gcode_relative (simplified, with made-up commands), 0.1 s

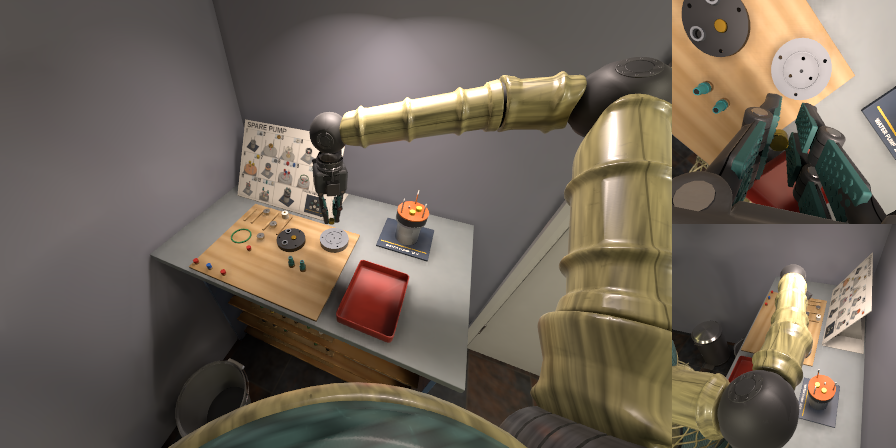R 670 -128 1054, 0 0 -100, -4 -100 0, 17. Base. Head -13 43. Camera 131 -20 1521, 71 -16 -68, -23 -97 0

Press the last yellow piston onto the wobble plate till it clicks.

G91 G1 X3.6 Y-24.3 Z8.0 A0.0 B0.0 C0.0 S9.4
